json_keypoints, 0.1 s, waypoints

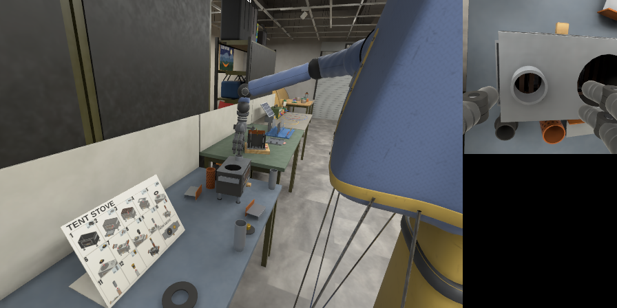R 703 -585 268, -2 15 -99, -16 98 15, 95, tips 0 -60 177, 15 58 178, -15 58 178. Base. Camera 182 664 721, 39 -85 -34, -90 -43 5
{"arm": {"points": [704.3, -602.2, 387.0, 711.8, -640.5, 259.8, 693.2, -528.5, 276.8], "thumb": [0.0, -59.6, 176.9], "index": [15.2, 57.7, 178.3], "middle": [-15.2, 57.6, 178.3]}, "base": [0.0, 0.0, 0.000]}

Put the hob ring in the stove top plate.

{"arm": {"points": [682.9, -496.2, 411.3, 689.8, -535.1, 284.0, 670.9, -422.0, 301.2], "thumb": [0.0, -59.8, 176.9], "index": [15.2, 58.2, 178.3], "middle": [-15.2, 57.9, 178.3]}, "base": [0.0, -0.1, 0.000]}
